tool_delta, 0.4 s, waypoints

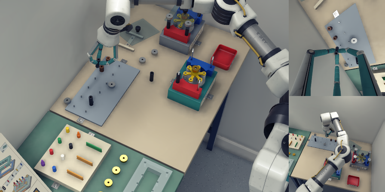R -119 1338 1175, -26 96 12, 4 14 -99, 9, tips 0 -12 198, 8 6 198, -9 6 198. Base. Camera 1439, 3 80 60, 100 -4 0

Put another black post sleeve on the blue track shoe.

R617488436495508502491t500512496i488489494m513489494 B500500500
